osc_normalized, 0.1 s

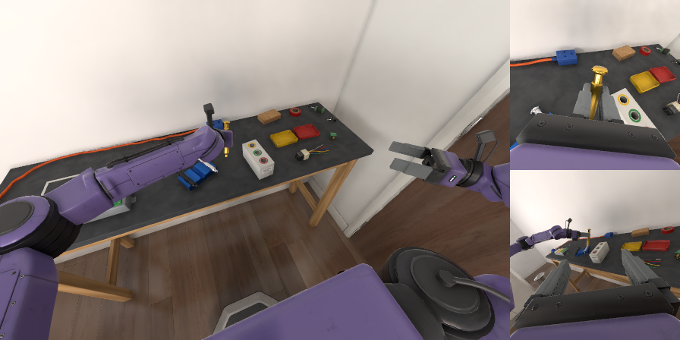R 311 -504 229, 77 64 -7, 62 -76 -21, 94. L 658 -116 150, 76 -40 -52, -46 -89 1, 19. Camera 123 -28 576, 60 -23 -76, -35 -94 0

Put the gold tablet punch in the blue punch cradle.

[0.000, 0.000, 0.000, 0.000, 0.000, 0.000, -1.00, 0.005, 0.051, -0.021, 0.034, 0.069, 0.078, 1.00]
